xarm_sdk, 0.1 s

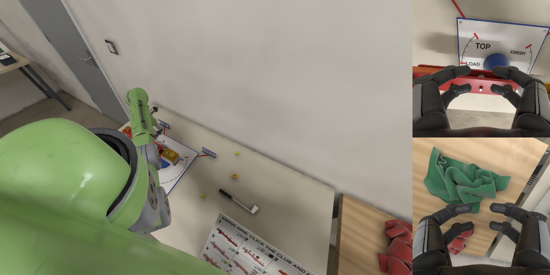R 227 -644 195, 0 0 -100, -31 95 0, 28, tips 18 -22 130, 18 22 130, -18 22 130, -18 -22 130. L 406 575 180, 0 1 -100, 4 -100 -1, 34, tips 19 25 131, 18 -25 130, -18 -25 130, -18 25 130. Base. Camera 97 37 849, 52 31 -79, 51 -86 0
right.set_servo_cartesian([227.0, -644.1, 195.1, -180.0, 0.0, -161.7])
right.set_gripper_position(190)
right.move_thumb(18.4, -22.3, 130.3)
right.move_index(18.4, 21.9, 130.4)
right.move_middle(-18.4, 21.6, 130.3)
right.move_ring(-18.4, -22.1, 130.4)
left.set_servo_cartesian([405.7, 575.0, 179.8, -179.3, -0.2, 2.4])
left.set_gripper_position(231)
left.move_thumb(18.6, 25.1, 130.7)
left.move_index(18.4, -25.1, 130.4)
left.move_middle(-18.4, -25.1, 130.4)
left.move_ring(-18.4, 25.1, 130.5)
base.move(0.0, 0.0, 0.0)

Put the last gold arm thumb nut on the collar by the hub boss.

right.set_servo_cartesian([226.8, -643.9, 195.3, -180.1, 0.1, -161.7])
right.set_gripper_position(191)
right.move_index(18.4, 22.5, 130.5)
right.move_middle(-18.4, 21.6, 130.8)
right.move_ring(-18.4, -22.4, 130.8)
left.set_servo_cartesian([420.6, 509.7, 172.4, -180.0, 0.0, -5.1])
left.set_gripper_position(234)
left.move_thumb(18.6, 25.4, 130.6)
left.move_index(18.4, -25.5, 130.3)
left.move_middle(-18.4, -25.4, 130.3)
left.move_ring(-18.4, 25.4, 130.4)
base.move(-0.2, 0.0, 0.0)
